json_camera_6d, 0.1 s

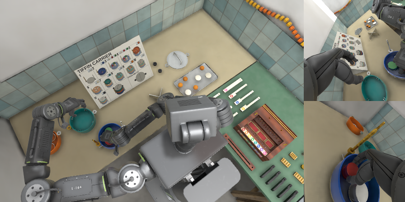R -249 231 1178, -2 37 93, -96 -28 9, 36, tips 11 14 104, 18 63 105, 6 63 105, -9 36 47, -18 36 42. L -354 47 996, 0 37 93, -58 76 -30, 44, tips 13 -11 104, 20 -68 105, 6 -67 105, -8 -34 56, -18 -33 50. Base. Camera 2026, 0 -37 -93
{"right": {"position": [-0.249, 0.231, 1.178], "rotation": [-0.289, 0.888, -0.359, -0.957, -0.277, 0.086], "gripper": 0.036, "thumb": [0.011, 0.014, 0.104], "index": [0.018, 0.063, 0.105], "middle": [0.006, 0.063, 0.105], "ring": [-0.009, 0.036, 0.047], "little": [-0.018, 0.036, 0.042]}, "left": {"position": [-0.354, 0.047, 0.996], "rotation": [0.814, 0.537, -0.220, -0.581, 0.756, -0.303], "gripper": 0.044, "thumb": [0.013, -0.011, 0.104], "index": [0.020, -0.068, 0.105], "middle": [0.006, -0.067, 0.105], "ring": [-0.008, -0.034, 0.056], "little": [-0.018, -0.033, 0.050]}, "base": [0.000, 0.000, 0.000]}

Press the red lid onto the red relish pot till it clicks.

{"right": {"position": [-0.248, 0.232, 1.184], "rotation": [-0.290, 0.888, -0.358, -0.957, -0.276, 0.091], "gripper": 0.021, "thumb": [0.015, 0.045, 0.095], "index": [0.017, 0.047, 0.101], "middle": [0.006, 0.049, 0.101], "ring": [-0.009, 0.036, 0.046], "little": [-0.018, 0.036, 0.042]}, "left": {"position": [-0.355, 0.047, 0.996], "rotation": [0.814, 0.537, -0.220, -0.581, 0.755, -0.304], "gripper": 0.071, "thumb": [0.013, 0.005, 0.104], "index": [0.018, -0.084, 0.105], "middle": [0.004, -0.082, 0.106], "ring": [-0.010, -0.045, 0.087], "little": [-0.018, -0.036, 0.072]}, "base": [0.000, 0.000, 0.000]}
